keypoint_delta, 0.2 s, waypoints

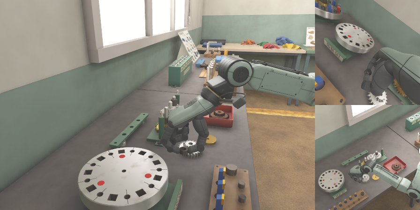R 68 356 532, -3 100 -9, -100 -2 3, 8, tips 23 36 128, 24 74 130, 8 54 76, -13 50 68. Base. Camera 395, 0 37 93, 100 1 0

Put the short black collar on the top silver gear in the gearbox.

R498461517492500500509500500t500504499i501494498m500500500r500502499 B500500500
